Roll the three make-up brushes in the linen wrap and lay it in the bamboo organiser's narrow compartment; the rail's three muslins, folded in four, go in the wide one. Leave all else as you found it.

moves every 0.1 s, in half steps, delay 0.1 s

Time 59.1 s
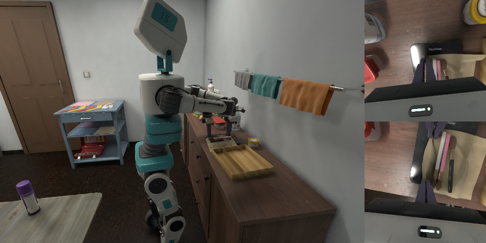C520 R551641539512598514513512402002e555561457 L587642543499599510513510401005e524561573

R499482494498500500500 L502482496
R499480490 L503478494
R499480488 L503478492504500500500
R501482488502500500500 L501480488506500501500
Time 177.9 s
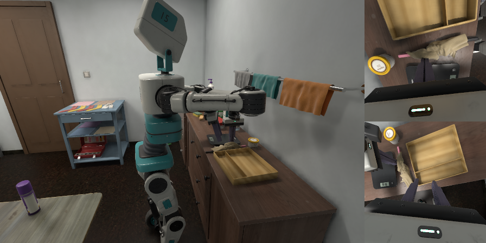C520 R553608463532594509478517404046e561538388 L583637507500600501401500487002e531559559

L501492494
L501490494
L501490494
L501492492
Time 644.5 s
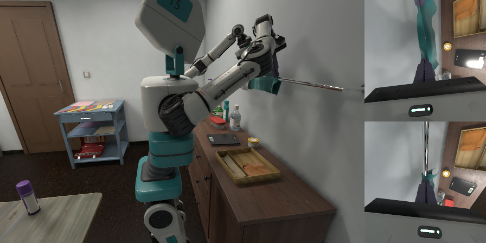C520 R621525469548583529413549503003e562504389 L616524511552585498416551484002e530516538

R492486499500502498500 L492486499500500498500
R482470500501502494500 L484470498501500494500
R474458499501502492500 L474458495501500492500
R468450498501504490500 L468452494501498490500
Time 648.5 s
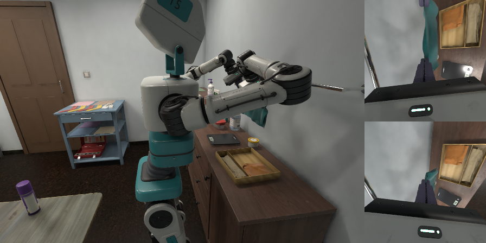C520 R602562448549582529414552498002e572521355 L597561489553585498417551478002e522530549

R512556483500498504500 L512554483499500506500
R514556483500498504500 L514554485498500504500
R514556485499498506500 L513556487498500504500
R513556489497498506500 L513556489499500506500
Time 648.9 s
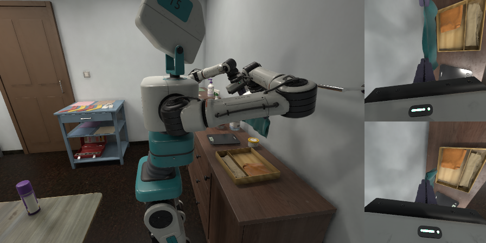C520 R605575445545584530412548497002e573528350 L600573486549587497415548478002e525534548

R517556490498498504500 L513556489499500506500
R519556492500498504500 L515556492498500504500
R521554492500498504500 L517556492498498504500
R525552493500498504500 L519554492500500504500
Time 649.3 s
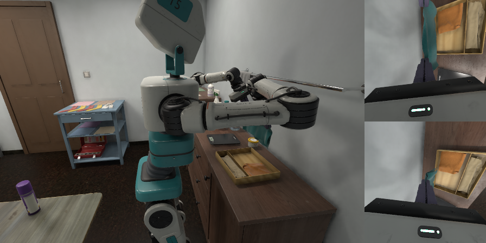C520 R609587443542586529411545494002e574535349 L603586484546589497413544477002e528539546

R529552495500498504500 L521554494500500504500
R531550495 L523554496500500504500
R530550497500498502500 L525552497
R532548500500498504500 L526550499500500502500
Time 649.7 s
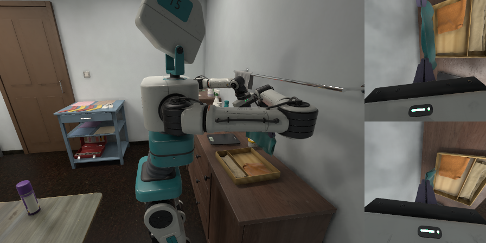C520 R616599442539587529410543493002e574541348 L608598483543590496412541477002e532544543

R534548502 L528550499500500504500
R536546502500500502500 L532548504
R536542504 L532544506498500502500
R528532505 L526534505
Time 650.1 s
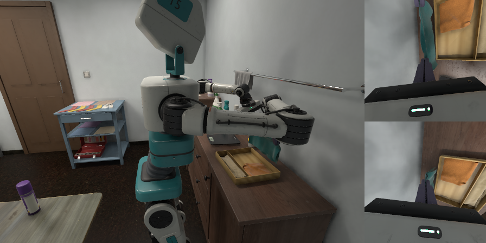C520 R624609442537588529409541492002e575547352 L615609483541591496411539477002e535549540

R520520504 L520520504
R510508501
hold
L500500502
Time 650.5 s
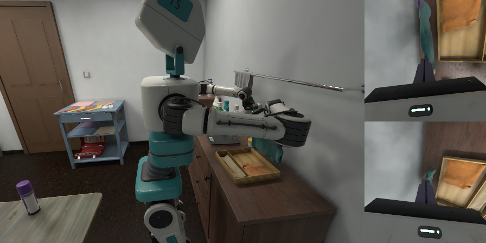C520 R626612443537588529409541493002e575548353 L618612484541591495411539477002e535550539

hold
R500500500
hold
hold
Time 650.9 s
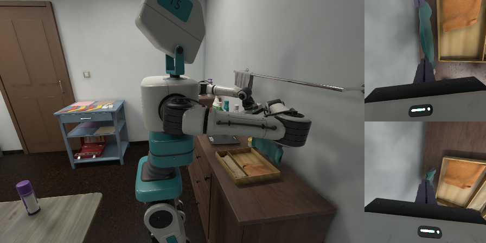C520 R626612443537588529409541493002e575548353 L618612484541591495411539476002e535550539

hold
hold
hold
hold
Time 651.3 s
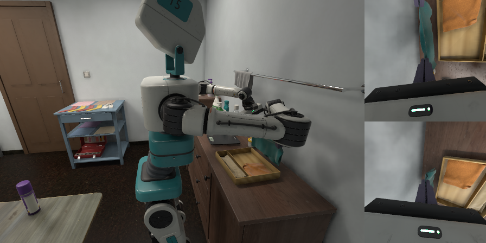C520 R626612443537588529409541493002e575548353 L618612484541591495411539476002e535550539

hold
hold
hold
hold
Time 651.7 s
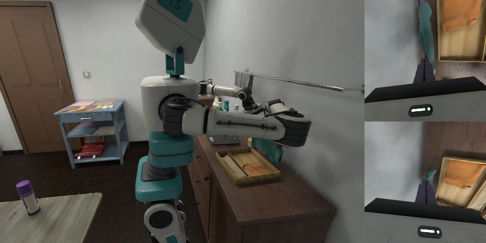C520 R626612443537588529409541493002e575548353 L618612484541591495411539476002e535550539

hold
R496508500 L496508498
R492518497 L492518497
R486522496 L486524496
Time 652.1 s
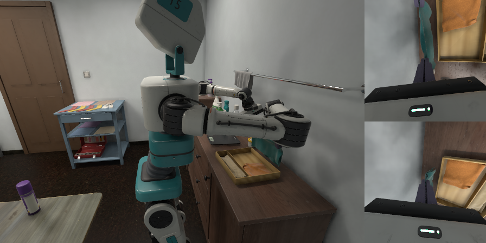C520 R625614443537588529409541493002e574549353 L617614484541591496411539476002e535551539

R480522496 L480524496
R475518493 L472520495
R471514493 L471514493
R468510494500498502500 L468514494
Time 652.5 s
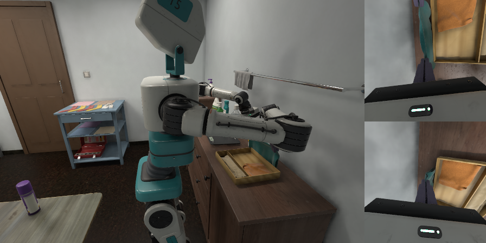C520 R620618441538588529409541493002e574551350 L612618483541591495411539476002e533553541

R470510495 L468516494
R471514493 L471518493
R471518493 L472518495502500502500
R475520493500500502500 L474520495
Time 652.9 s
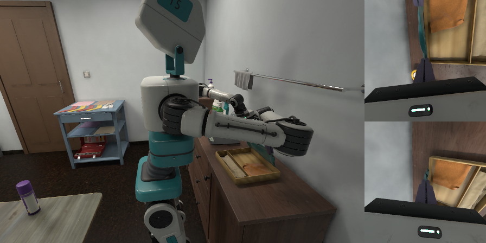C520 R613621440537588530409541492002e573553347 L605622481541591496411539477002e530555543

R475520493 L474522495500500502500
R474520495 L474524495
R474522495498500502500 L474524495500500502500
R474522495 L476524495
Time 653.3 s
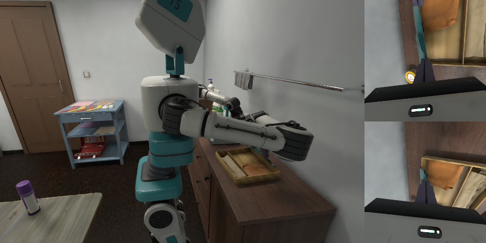C520 R608626439536589529409540492002e572555346 L599627480540592496410538477002e529557544

R474520495500498502500e498502496 L474524495500500502500
R475520493 L474524495500500502500
R477520493500500502500 L474524495e496502504
R475522493 L476524495500500502500e496502504
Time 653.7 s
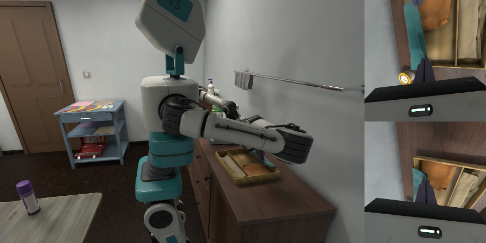C520 R602630438535589529408539491002e572557344 L594632479539592496410537477002e527559544

R475524493500500502500 L476522495
R476522495 L474524495500500502500
R476522495500498502500 L476524495500500504500
R474524495500498504500 L476526495
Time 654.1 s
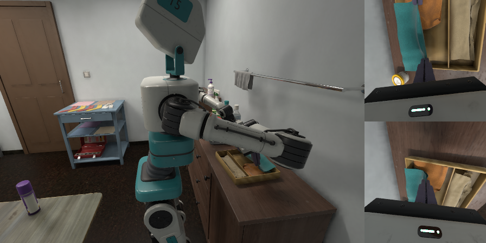C520 R596635437534590529408538491002e571560343 L588637478537593495409535476002e526561545

R476524495500500504500 L476526495500500504500
R474522495500500504500 L472526497
R474520495 L472520497500500504500
R480512496500500502500 L478514498
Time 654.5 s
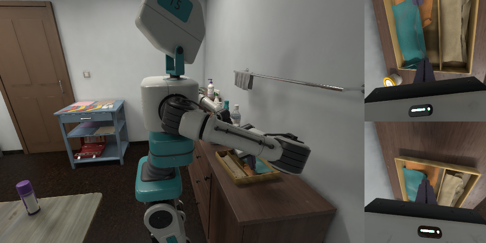C520 R591640436531590529407535491002e570563342 L583642477535593494409533477002e524564545

R486508496 L486510498
L494504499
hold
hold
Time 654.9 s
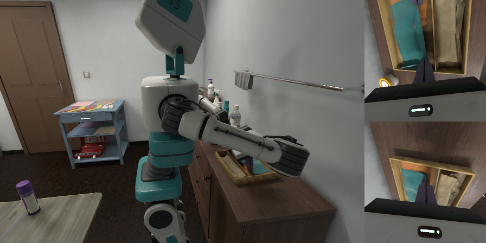C520 R589641435531591529407535491002e569564342 L581644476535594494408533477002e524564545

R500498498500500500511 L500500502500500500511
hold
R500498500
L500498502502500500500
hold
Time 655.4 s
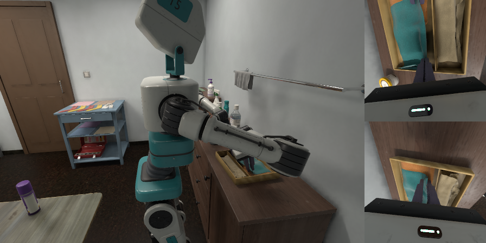C520 R589641435531591529407535491013e569563342 L581644477535594495408533477013e524564545

hold
L500500498
L500500498
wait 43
R500498500 L500498500
R500496500 L500496500
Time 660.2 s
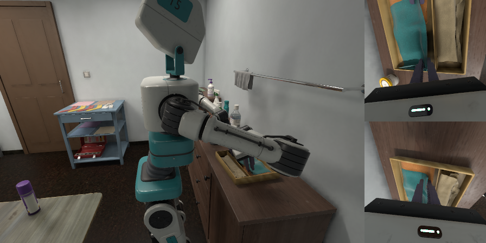C520 R589641435531591529407535491013e569563342 L581643476535594495408533477013e524564545

R498492500 L496492500
R494490499 L494490499
R490488497 L492488497
R490488497 L490488497
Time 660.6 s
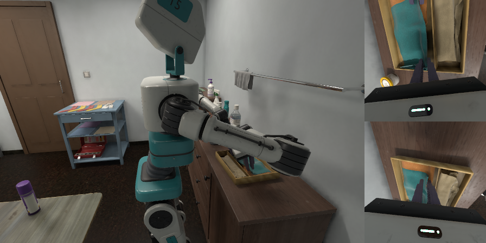C520 R588639435531591529407535491013e569562341 L580642476535594495408533477013e524564546

R490488499 L490488499
R490486499500498500503 L490486499500500500503
R490482499 L490482499
R488480497498500500504 L490480499500498502504
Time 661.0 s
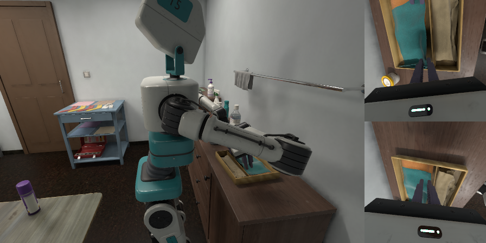C520 R586636434531590530407535490013e569561341 L578639476535594495408533477013e523562546

R493482493496494498500 L500480502496494504500
R497484492492484495500 L511480507491488505506
R501486488489478493500 L519480510487482509500
R499486488489476491505 L525478511485478510500
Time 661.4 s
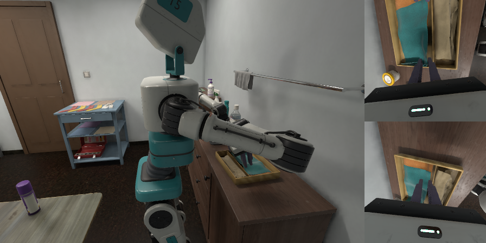C520 R585632433531591528409537481017e570557340 L578634477532594493409529469019e522560548

R499488490489474489500 L525480511485476510500
R501490494487474490500e507472509 L525484509487476511504
R500496500485474492500 L524492505489474511500
R500500504485474492500 L524496503493474509500
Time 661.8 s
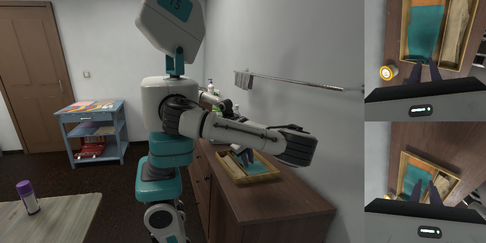C520 R585629431533591526418541460022e571552341 L584630479526596488415517450023e523559547

R499500506485474494500 L524500501495474509500
R499500510485474494503 L526500499497472512500
R496500514487474494500 L526500499497472512500
R496502516487474494505 L527500497497472510503
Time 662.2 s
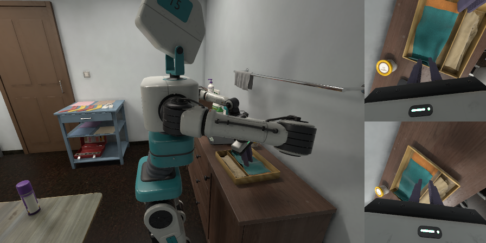C520 R584630433532592522430539440022e573549347 L590630479520597489427507433023e529560543

R498502518485474492500 L527500497499472510500
R498500520485474492506 L527500495499474510505e529494475
R498500520485474494500 L525500493497474510500
R498502520485474494500 L523500491497472512500
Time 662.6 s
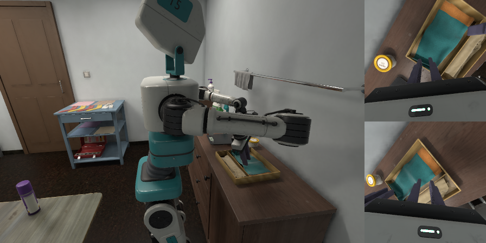C520 R584630437533593518446534423028e575547355 L596630478514599491442501419028e535559537

R498502522485474494500 L521500492497472512500
R498502522487474494500 L519500490497472510500
R498502520486474496500 L517500490499472508500
R498502520486472498503 L515500490501472506503
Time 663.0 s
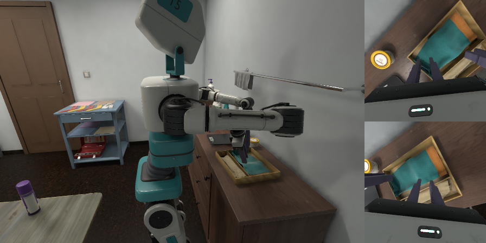C520 R583630442533593514465526410028e576544363 L600630476507599490462494408028e540560531

R500504522488472503500 L516502486503472506500
R501506524487472505500 L514506483504472504504
R505508527487472505500 L514508481504472504500
R505510529488472503500 L512510481506470505500
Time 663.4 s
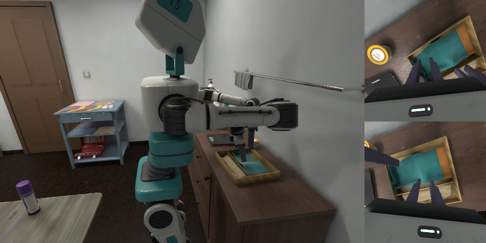C520 R583631447529595511485516402031e576543370 L603631472504600494483495402032e544560525

R507510529488474503500 L513512477506470505500
R507512529488474503500 L511512473504472502500
R507512531487472505500 L509514471504472502500
R507512531487472505503 L509514473504472504500
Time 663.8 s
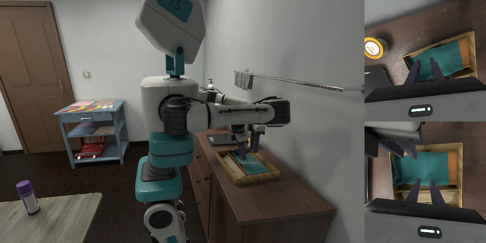C520 R585634453524597507506505400031e575544379 L606633467502600498506498400032e549561516

R508510523492480501500 L508510479504478504500
R504506515496488502500 L504506486502486502500
R503502508498494500500 L501502492
L500500498500498498500
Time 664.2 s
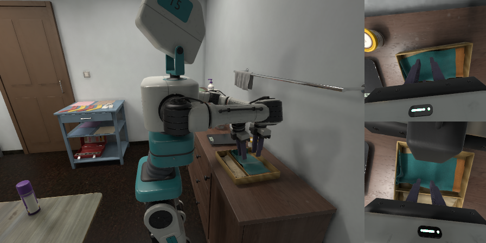C520 R586636458521598504519500402031e574546384 L607635463499600500520500402032e550562511

hold
R500500500500500500500
hold
hold
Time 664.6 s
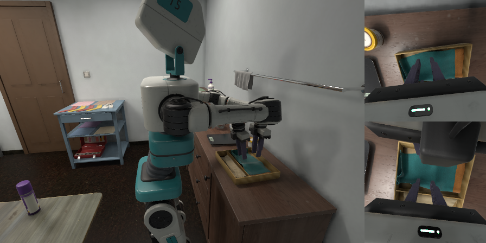C520 R586636458522597504520499402034e573546385 L607635463500600500521500402032e550562511

hold
R498506500 L500508500
R498514500 L502516500
R500522500500500502497 L502524500
R500526498 L500526500
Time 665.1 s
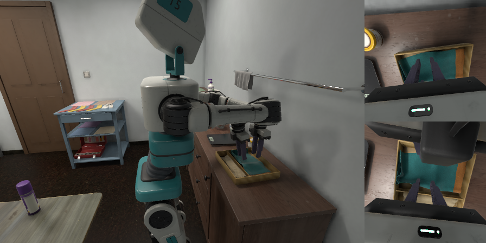C520 R586638458522598504520499402034e573547385 L607638463500600500521500402032e550563511

R498526498 L500528500
R498524500500500502500 L500526500
R498518500 L500520500
R500512500 L500514500
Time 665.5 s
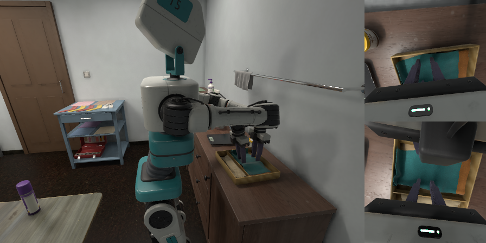C520 R586644458520598503520499402031e573550386 L607644463500600500521500402032e550566510

hold
R500502500
hold
L502500500
